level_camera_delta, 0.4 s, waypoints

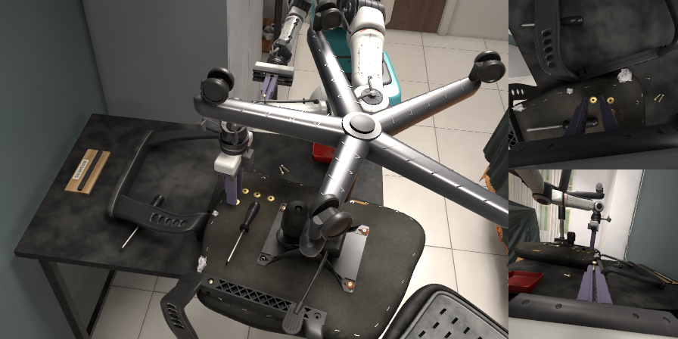R 48 999 1271, -23 0 -97, -97 0 23, 4. L -32 992 881, 0 100 0, 34 0 94, 26. Base. Camera 1845, 1 72 70, 100 -2 0

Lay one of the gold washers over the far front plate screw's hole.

R500500500500500500496 L500518500500500500500 B500500500
